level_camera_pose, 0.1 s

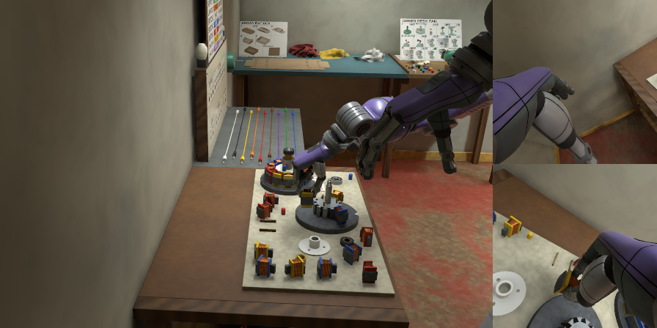R 159 564 1133, 1 100 0, -98 1 18, 7, tips 15 31 124, 16 60 126, 7 45 62, -10 43 56. L 225 269 628, 0 100 0, 100 0 0, 96, tips 15 12 123, 21 -106 124, 4 -106 125, -13 -107 122. Base. Camera 684, 0 39 92, 100 -1 0
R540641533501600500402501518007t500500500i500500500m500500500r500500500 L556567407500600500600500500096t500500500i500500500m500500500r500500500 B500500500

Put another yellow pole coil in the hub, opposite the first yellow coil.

R545641535502600500409502542000t501515496i502484495
